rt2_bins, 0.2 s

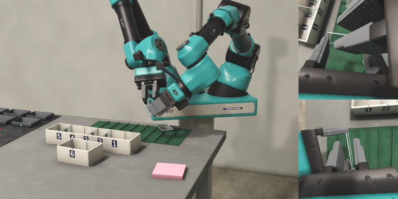R 645 -332 118, 69 -15 -71, -34 -93 -13, 22. L 660 -316 83, -16 -76 -62, -89 38 -24, 69. Camera 1993 -559 445, -96 16 -24, 17 99 0

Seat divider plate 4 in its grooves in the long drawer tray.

0 128 128 128 128 126 128 255 128 128 128 128 128 128 84
